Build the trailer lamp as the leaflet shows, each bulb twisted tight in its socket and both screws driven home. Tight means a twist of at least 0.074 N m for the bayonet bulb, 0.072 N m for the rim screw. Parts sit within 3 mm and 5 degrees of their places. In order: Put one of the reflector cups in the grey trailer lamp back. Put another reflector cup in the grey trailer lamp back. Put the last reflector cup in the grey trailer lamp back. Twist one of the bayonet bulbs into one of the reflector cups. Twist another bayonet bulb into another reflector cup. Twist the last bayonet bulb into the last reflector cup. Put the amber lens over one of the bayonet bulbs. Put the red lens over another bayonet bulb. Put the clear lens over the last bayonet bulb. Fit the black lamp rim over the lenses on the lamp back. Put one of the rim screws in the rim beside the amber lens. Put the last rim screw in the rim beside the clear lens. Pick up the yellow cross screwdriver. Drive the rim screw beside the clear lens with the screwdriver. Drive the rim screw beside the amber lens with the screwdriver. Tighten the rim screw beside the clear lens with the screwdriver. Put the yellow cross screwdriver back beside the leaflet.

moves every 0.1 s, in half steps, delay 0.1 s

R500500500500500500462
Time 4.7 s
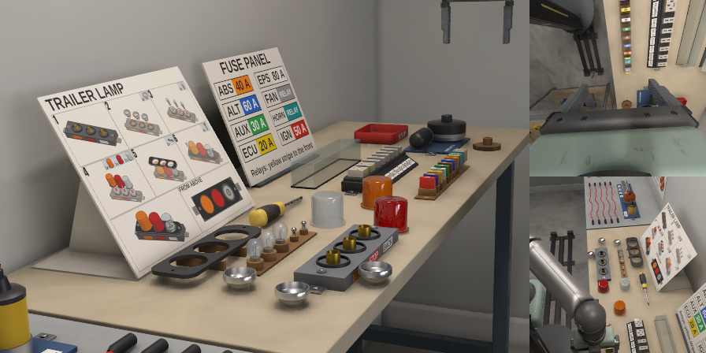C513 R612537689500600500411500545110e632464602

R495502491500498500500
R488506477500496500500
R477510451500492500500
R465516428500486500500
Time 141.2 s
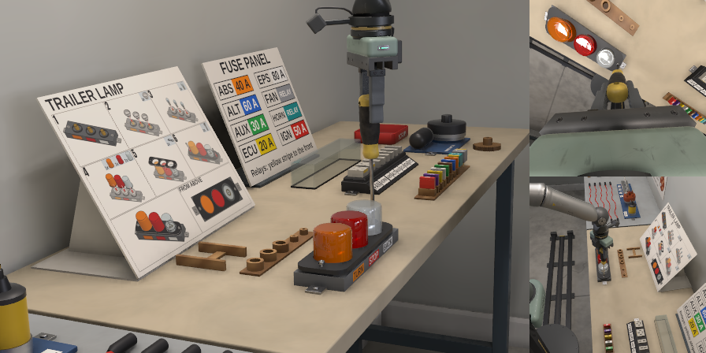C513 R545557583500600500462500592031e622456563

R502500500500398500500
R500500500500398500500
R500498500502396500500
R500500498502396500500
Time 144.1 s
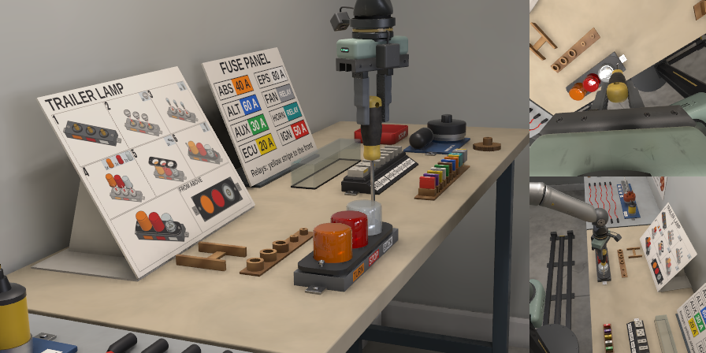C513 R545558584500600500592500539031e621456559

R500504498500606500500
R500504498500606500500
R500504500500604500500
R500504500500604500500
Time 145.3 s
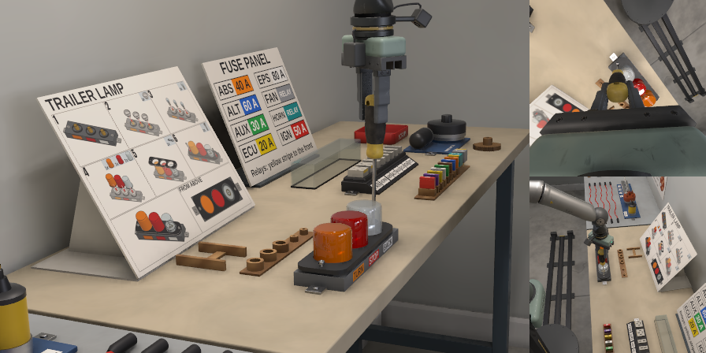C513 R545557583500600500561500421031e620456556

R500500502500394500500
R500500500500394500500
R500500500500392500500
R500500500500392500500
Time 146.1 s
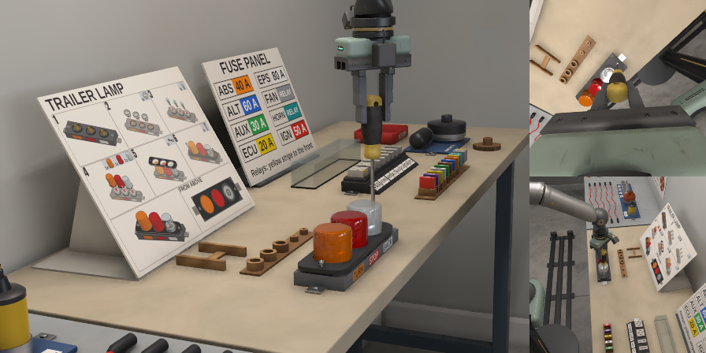C513 R545558584500600500592501538032e621456559

hold
R500502500500536500500
R500502500500574500500
R500502500500584500500
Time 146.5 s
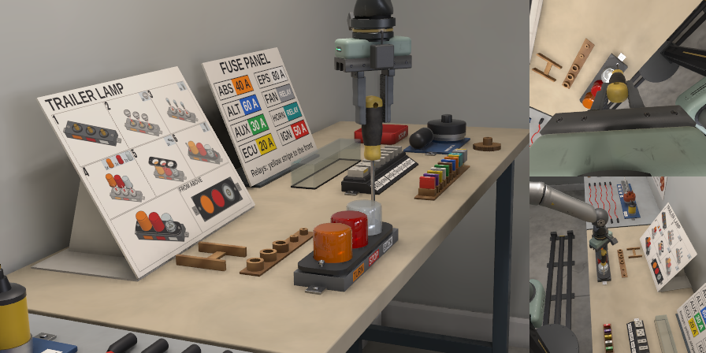C513 R545558584500600500598500520031e621456558

R500504500500584500500
R498504500500586500500
R498504500500586500500e496502498
R500504500500584500500
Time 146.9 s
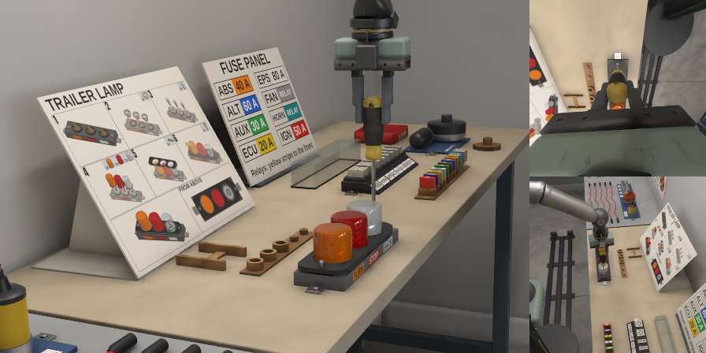C513 R545558584500600500590500456031e620456556

R500502500500584502500
R500502498500584500500
R500502500500580500500
R500502500500550500500
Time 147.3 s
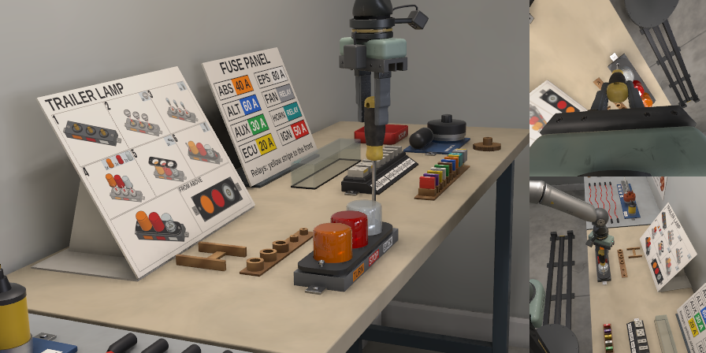C513 R545558583500600500539500408031e619457555

hold
hold
hold
R500488500500492500500
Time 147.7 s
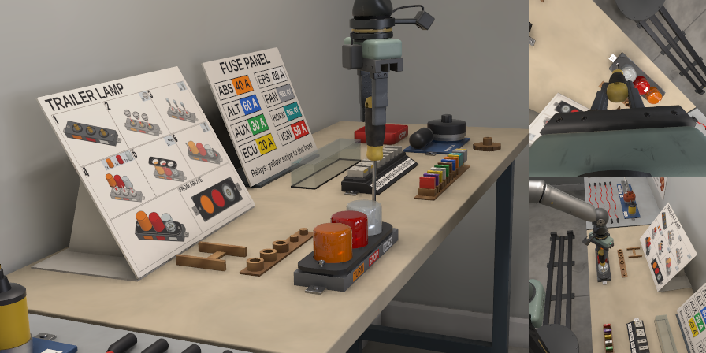C513 R545558583500600500532500405031e619457554

R500476500500478500500
R500464498500448500500
R497458494500418500500
R495454491500404500500
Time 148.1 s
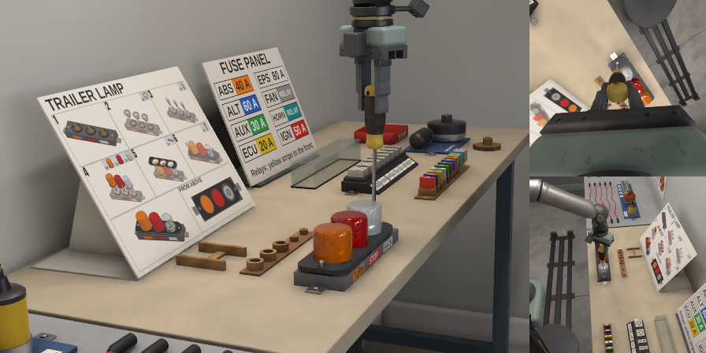C513 R545552583500600500558500419031e622456555

R493456487500400500500
R490460481500398500500
R487464474500398500500
R483470468500398500500
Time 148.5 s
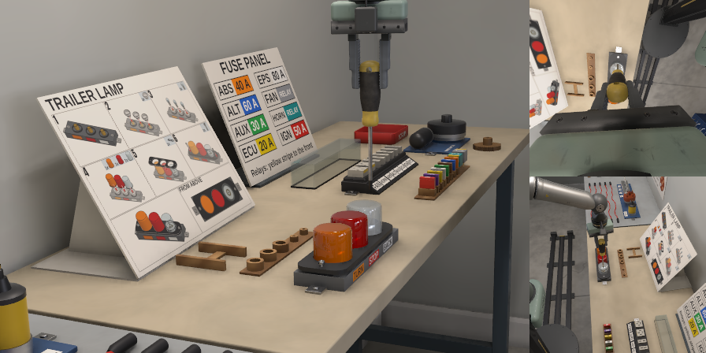C513 R543542579500600500600500493031e626454557

R482476464500400500500
R482482462500400500500
R480486460500398500500
R480492460500398498500
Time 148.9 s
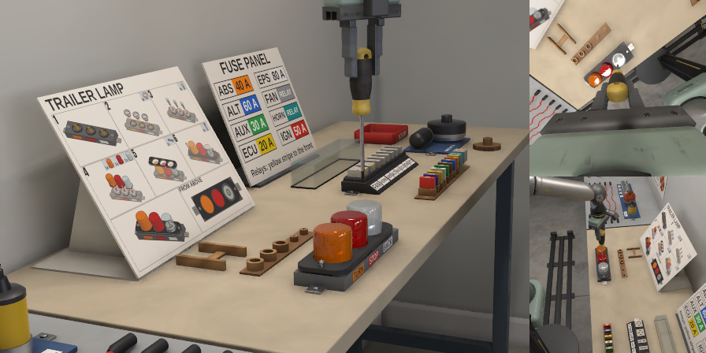C513 R539537570499600500576500565031e625455556

R478496457500398500500
R478500457500400500500
R478502459500400500500
R478504459500398500500
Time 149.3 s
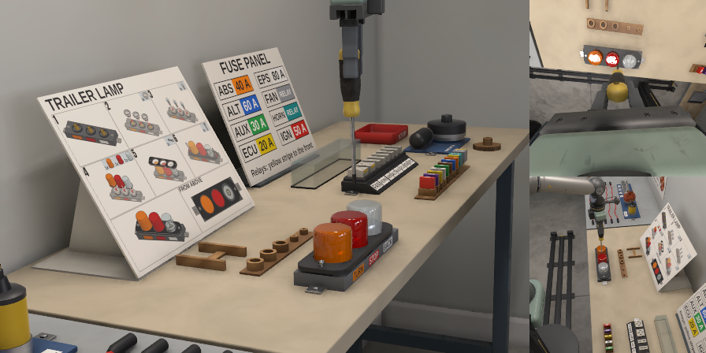C513 R534537562500600500517500598031e622456555

R480504458500398500500
R480506458500400500500
R478506459500400500500e477508504
R478506459500398500500
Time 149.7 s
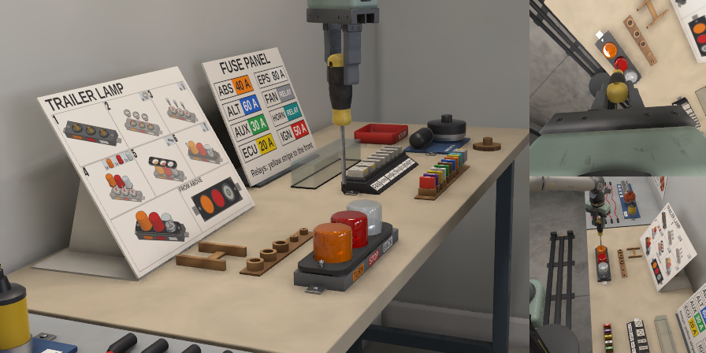C513 R529538551500600500435500576031e617457554

R480508460500398500500
R480512458500398500500
R480514460500400500500
R480518462500400500500
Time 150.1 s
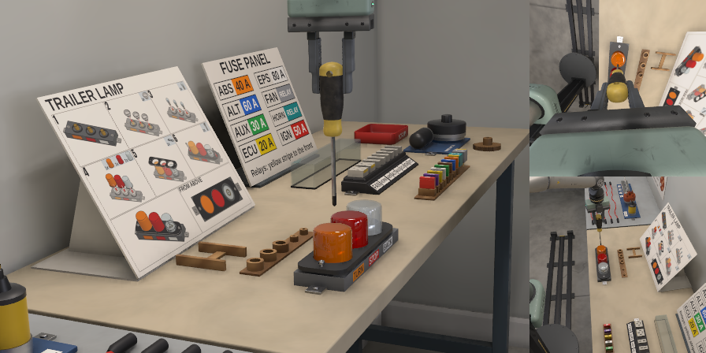C513 R525541542500600500400500507031e611460554

R482522464500398502500
R483528468500398502500
R487532472500402500500
R490534481500412500500
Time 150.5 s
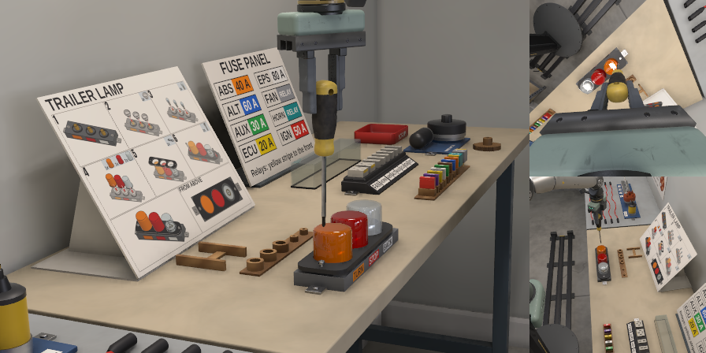C513 R521547535500600500424500435031e606463554

R493530489500426500500
R498522496500446500500
R500514498500468500500
R500506500500486500500
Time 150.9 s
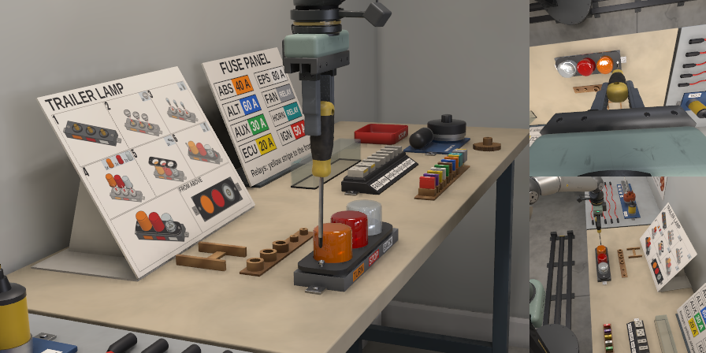C513 R520552533500600500456500410031e603464555

hold
hold
R500498500500500500500
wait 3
R500510500
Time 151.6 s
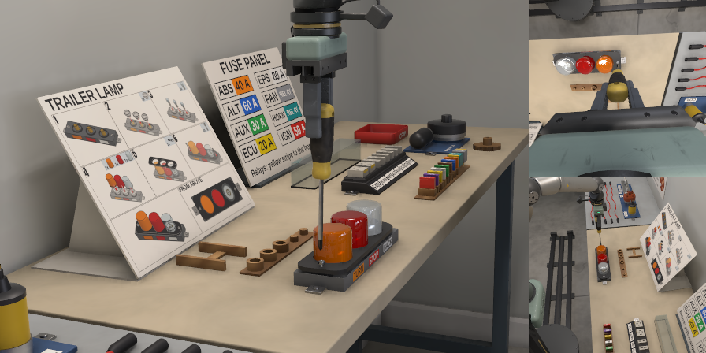C513 R520552533500600500459500409031e603464555

R500522500
R500522500
R500514500
R500508500
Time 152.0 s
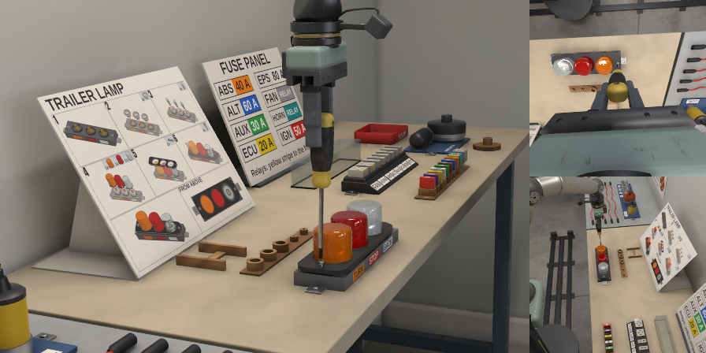C513 R520556533500600500459500409031e601465555

R500506500500506500500
R500506500500544500500
R500504500500582500500
R500504500500598500500
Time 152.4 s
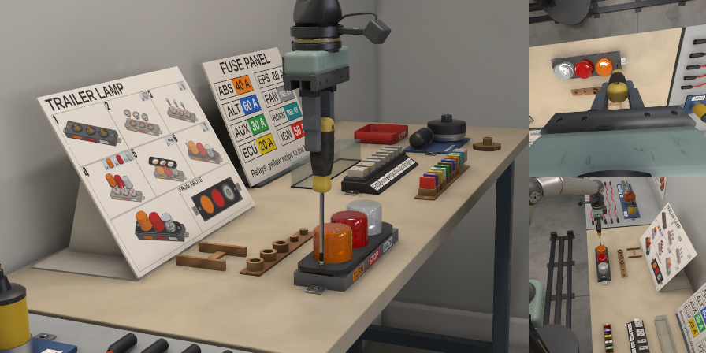C513 R520557533500600500446500416031e601465555

R500506500500602500500
R498506500500602500500
R498506500500602500500
R500506500500604500500
